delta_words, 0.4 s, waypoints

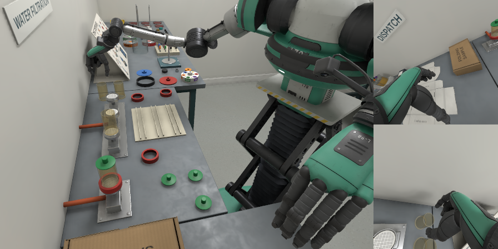R -372 442 956, 0 100 -1, -98 0 21, 37, tips 14 11 124, 15 83 126, 7 44 74, -10 40 66, -21 39 59. L 191 298 207, -1 100 -1, 82 1 57, 96, tips 15 12 123, 21 -106 124, 4 -106 125, -13 -107 122, -28 -104 102. Camera 585, 2 60 80, 100 -3 0

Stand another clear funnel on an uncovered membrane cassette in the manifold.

R left 9 down 26 away 22 tipaway 1 cw 12t500500500i500500500m500500500r500500500l500500500 L right 0
